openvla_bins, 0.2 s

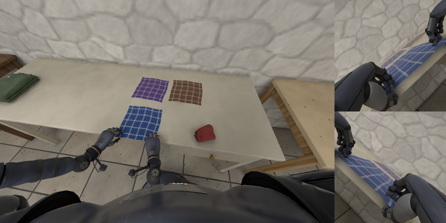R -102 176 673, -10 -2 99, -13 -99 -3, 25, tips 15 27 124, 21 67 126, 3 68 126, -13 65 122, -28 67 109. L -296 152 690, 26 3 97, -36 93 7, 24, tips 15 -29 124, 21 -67 126, 4 -68 126, -12 -65 122, -28 -67 109. Base. Head -5 55. Camera 1454, 0 -57 -82

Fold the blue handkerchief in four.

127 130 127 139 127 129 43 128 131 128 128 126 127 129 127 128 128 126 128 128 125 128 128 130 126 138 133 124 39 128 126 128 128 129 128 128 130 127 128 130 128 128 130 128 128 128 128 128 128
